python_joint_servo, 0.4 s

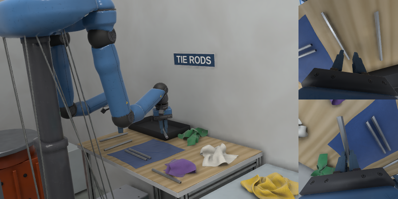R joints -18 6 101 3 -102 -40, 461 -82 984, 5 7 -100, -86 52 -1, 12. L joints 5 -7 107 0 -100 -38, 392 240 942, 1 -1 -100, 55 84 0, 29. Torso joints 845. Base. Camera -632 -1452 1544, 58 78 -22, 79 -61 -9
right.servo_j([-0.310, 0.097, 1.762, 0.052, -1.787, -0.703])
right.gripper.move(0.012)
left.servo_j([0.081, -0.122, 1.874, 0.006, -1.746, -0.656])
left.gripper.move(0.029)
torso.move(0.845)
base.move(0.000, 0.000, 0.000)

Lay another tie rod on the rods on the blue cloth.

right.servo_j([-0.480, -0.006, 1.916, 0.064, -1.852, -0.823])
right.gripper.move(0.000)
left.servo_j([0.276, -0.054, 1.803, 0.000, -1.749, -0.562])
left.gripper.move(0.032)
